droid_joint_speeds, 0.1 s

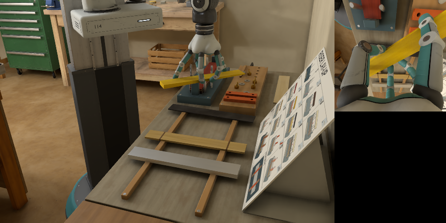R joints -29 32 117 -1 30 37, 469 223 100, 1 -1 -100, 99 -12 1, 45, tips 0 -30 146, 92 -32 144, 17 25 145, -17 25 146, -94 -32 143. Torso joints 815. Camera 1382 -328 491, -82 37 -44, 43 90 -5

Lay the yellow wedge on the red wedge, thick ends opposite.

[-0.54, -0.32, 0.33, 0.00, -0.02, -0.48, 0.81, 0.000, 0.000, 0.000, 0.000, 0.000, 0.000, 0.000, 0.000, 0.000, 0.000, 0.000, 0.000, 0.000, 0.000, 0.000, 0.000]
